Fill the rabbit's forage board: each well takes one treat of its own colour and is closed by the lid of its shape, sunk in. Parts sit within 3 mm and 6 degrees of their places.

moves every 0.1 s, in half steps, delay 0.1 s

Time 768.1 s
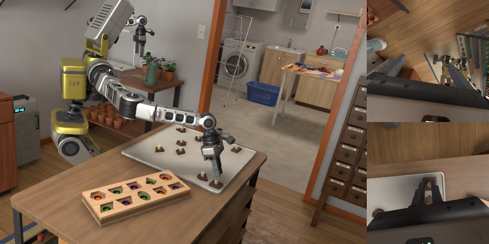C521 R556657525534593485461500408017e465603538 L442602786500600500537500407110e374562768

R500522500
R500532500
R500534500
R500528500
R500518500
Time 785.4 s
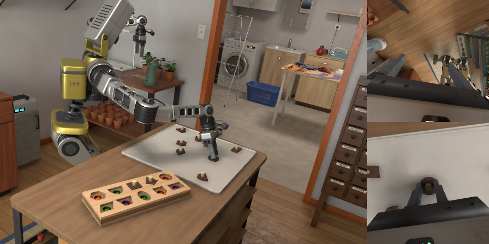C521 R559666580535593486464500407030e479610549 L442602786500600500537500407110e374562768

R500500500
hold
R500500500500500500470
hold
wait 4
R500482500
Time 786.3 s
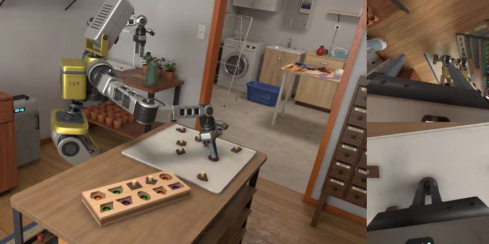C521 R559666580535593486464500407014e479610549 L442602786500600500537500407110e374562768

R500462500
R498444496
R491436491
R476444472
R459458448
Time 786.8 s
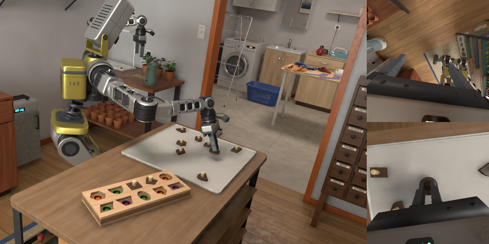C521 R558655579535593487464500407014e478607548 L442602786500600500537500407110e374562768

R439478424
R427492407500498500500
R420500402
R419500401e395466451
R419500401
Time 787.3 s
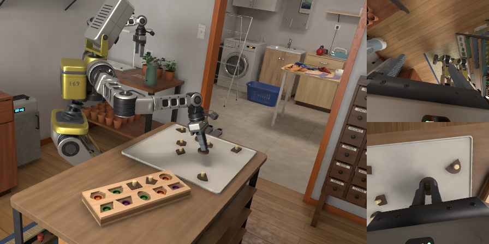C521 R541650559536592487465500406014e457599534 L442602786500600500537500407110e374562768

R420500399
R420500399
R420502402e401478492
R426506409e410488498
R434510417e429494502
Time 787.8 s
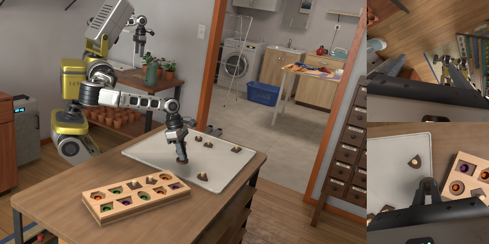C521 R518650533535593487465500406014e428591528 L442602786500600500537500407110e374562768

R452518437
R468524459
R483520480
R493512492
R498506499
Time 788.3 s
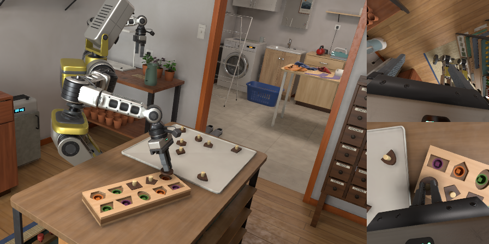C521 R506654518535593487465500406014e416590529 L442602786500600500537500407110e374562768

hold
hold
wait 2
R502504501
R502510501
R501514498
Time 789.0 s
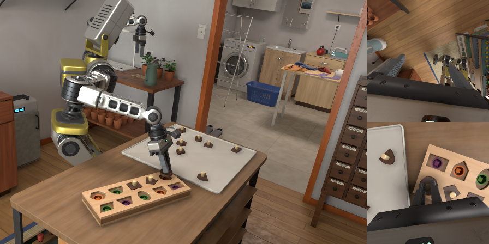C521 R506655518535593487465500406014e416590529 L442602786500600500537500407110e374562768

R500516500
R500516500
R500516500
R500512500
R500510500
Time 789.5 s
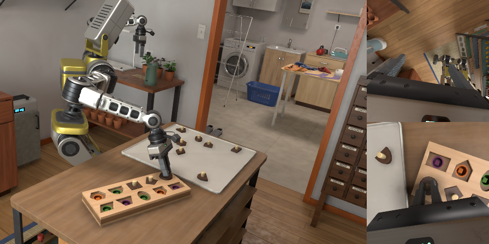C521 R506659518535593487465500406014e417590529 L442602786500600500537500407110e374562768

R500510500
R501508498
hold
hold
R501500498500500500516
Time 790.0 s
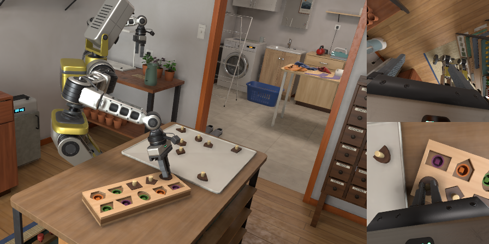C521 R506660518535593487465500406014e417591529 L442602786500600500537500407110e374562768

hold
hold
hold
R500492503
R499476502
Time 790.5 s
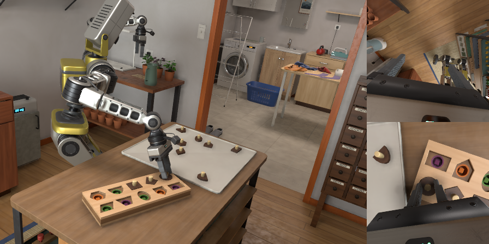C521 R506660518535593487465500406030e417591529 L442602786500600500537500407110e374562768

R502464501
R506464502
R522472511501500506500e522508497
R548486525503500510500
R578496539505500514500
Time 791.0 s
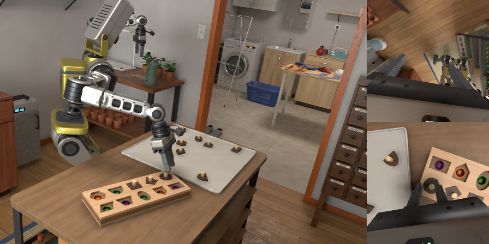C521 R510652520533594487465500406030e418590529 L442602786500600500537500407110e374562768

R598502552506500519500
R608506556507500520500
R603510556507500518500
R583516546505500514500
R560524534502500511500
